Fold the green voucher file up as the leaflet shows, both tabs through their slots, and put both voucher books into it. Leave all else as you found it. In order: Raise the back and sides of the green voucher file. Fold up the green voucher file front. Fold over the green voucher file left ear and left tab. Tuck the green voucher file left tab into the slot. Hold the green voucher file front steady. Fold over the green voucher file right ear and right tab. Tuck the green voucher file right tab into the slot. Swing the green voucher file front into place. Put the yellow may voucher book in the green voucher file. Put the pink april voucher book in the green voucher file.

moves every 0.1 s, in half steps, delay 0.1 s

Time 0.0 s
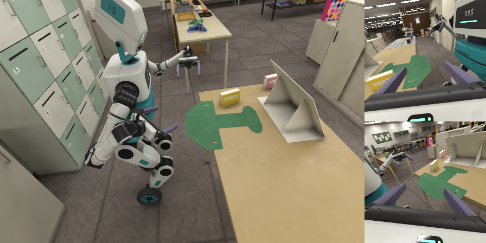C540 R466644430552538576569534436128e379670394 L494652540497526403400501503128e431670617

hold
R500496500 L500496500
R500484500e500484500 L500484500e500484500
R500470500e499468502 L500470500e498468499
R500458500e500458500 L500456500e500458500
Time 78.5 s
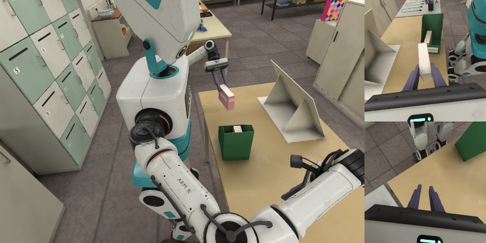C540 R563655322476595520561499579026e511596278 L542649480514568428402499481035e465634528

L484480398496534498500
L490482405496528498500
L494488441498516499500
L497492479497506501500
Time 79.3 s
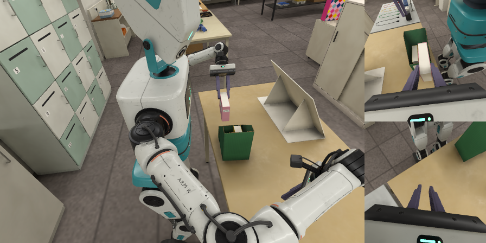C540 R563655322476595520561499579026e511596278 L538645458496567426400499505035e476627532

hold
hold
L500502464
L501506427498498499500
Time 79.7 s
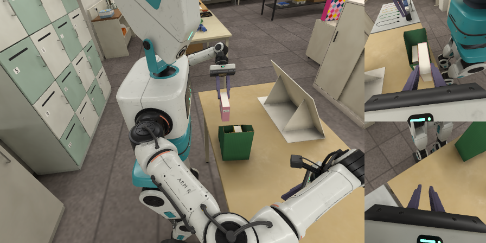C540 R563655323476595520561499579026e511596278 L539645455496567426400500505035e477626533

L500508411
L501506409
L500506415497498501500e555464506
L501506422e555506490
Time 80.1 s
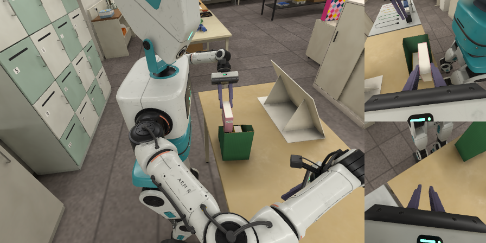C540 R563655322476595520561499579026e511596278 L539647436496567426400499504035e487618535

L501524436498498499500e540540478
L501550453e519550476
L501568476
L501576494
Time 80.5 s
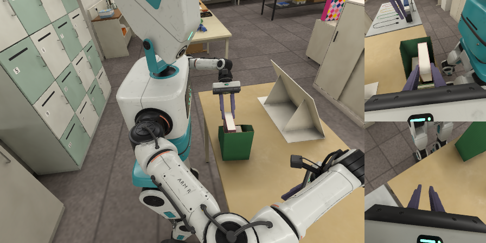C540 R563655322476595520561499579026e511596278 L539657426497567426400500503035e492627531

L499568502
L499556502
L499544502
L500534500
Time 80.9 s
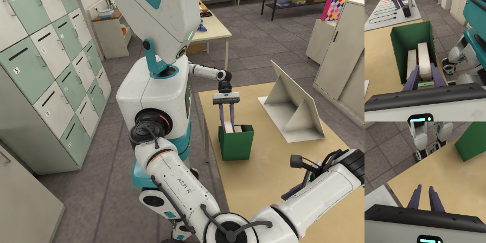C540 R563655322476595520561499579026e511596278 L539670426497567426400500503035e488631530

L500528500
L500526500500498500510
L500518500500500500507
hold
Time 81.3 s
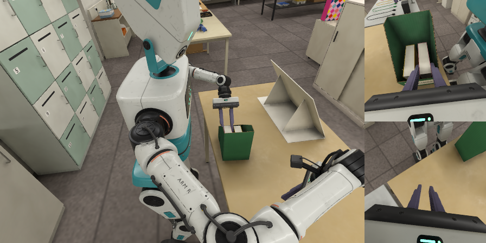C540 R563655322476595520561499579026e511596278 L539676426498567426400500503045e487633529

hold
hold
hold
L500460518
L501420538500498500540
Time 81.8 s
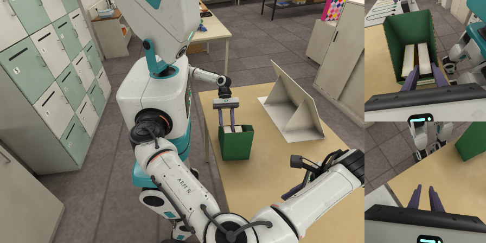C540 R563655322476595520561499579026e511596278 L539675426497567426400499503042e487630530

L502414553500498500540e487416538
L501424559500500500540e476424530
L501426561500502500540e467472512
L500426563499502502539e465518498
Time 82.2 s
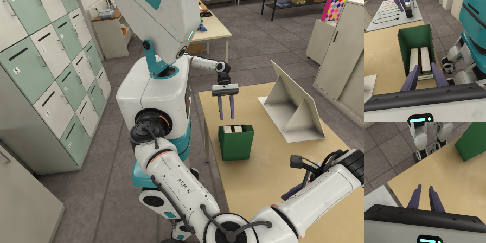C540 R563655322476595520561499579026e511596278 L540657438498567426400500502061e482616536

L500444549
L501474525
L501494507
hold
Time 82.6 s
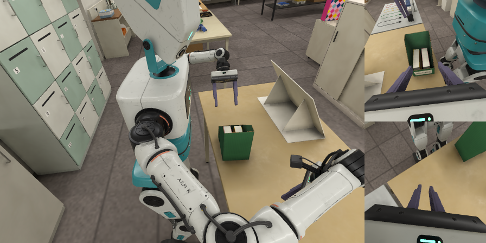C540 R563655322476595520561499579026e511596278 L540647446498567426400500503090e479619535

hold
hold
hold
hold
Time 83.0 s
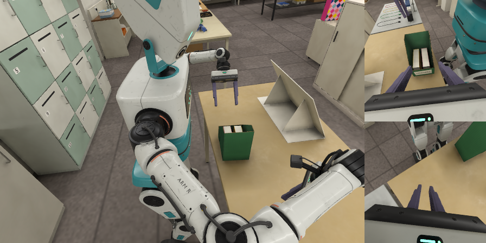C540 R563655322476595520561499579026e511596278 L540647446498567426400499503090e479619536

hold
hold
hold
hold
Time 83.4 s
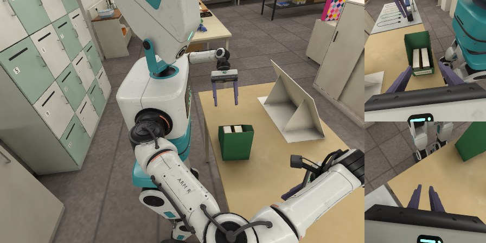C540 R563655322476595520561499579026e511596278 L540647446498567426400499503090e479619536

done
